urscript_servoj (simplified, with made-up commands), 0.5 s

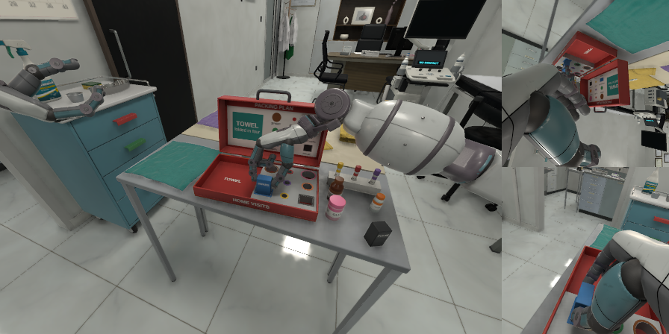R joints 108 51 -67 102 115 -64 -19, 692 -94 87, -29 27 -92, 38 91 15, 22, tips 22 28 153, 23 86 155, 9 54 84. L joints 101 73 -47 99 -36 59 -20, 779 318 336, 62 -73 27, 31 55 77, 52, tips 21 -22 153, 30 -94 155, 6 -94 154. Torso joints 276. Base. Head -6 36. Camera 266 -9 441, 80 -9 -59, -11 -99 0
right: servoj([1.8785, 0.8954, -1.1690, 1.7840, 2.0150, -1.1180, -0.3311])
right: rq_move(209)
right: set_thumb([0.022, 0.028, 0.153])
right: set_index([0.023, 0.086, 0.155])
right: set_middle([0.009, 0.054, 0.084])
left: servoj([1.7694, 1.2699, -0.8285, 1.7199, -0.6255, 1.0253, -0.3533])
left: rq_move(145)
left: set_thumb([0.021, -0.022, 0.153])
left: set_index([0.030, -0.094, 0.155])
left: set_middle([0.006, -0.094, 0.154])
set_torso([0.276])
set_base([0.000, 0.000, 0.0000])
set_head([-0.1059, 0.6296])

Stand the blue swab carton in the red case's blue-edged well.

right: servoj([1.8496, 0.8943, -1.1711, 1.7822, 2.0011, -1.1027, -0.3486])
right: rq_move(240)
right: set_thumb([0.022, 0.030, 0.153])
right: set_index([0.023, 0.085, 0.155])
left: rq_move(144)
left: set_thumb([0.022, -0.022, 0.153])
set_base([0.000, 0.000, 0.0002])
